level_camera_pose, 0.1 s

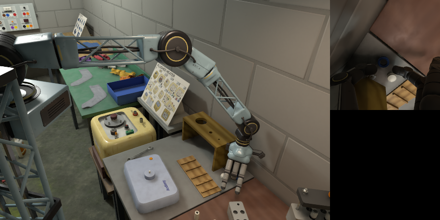R 337 850 825, -3 100 -5, -43 -6 -90, 36, tips 0 -31 158, 30 123 159, 0 28 160, -30 125 157. Camera 878, 0 52 85, 100 0 0
R584712456497600495457494410036t500500500i500500500m500500500r500500500

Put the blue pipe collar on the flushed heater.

R585712456i500502498
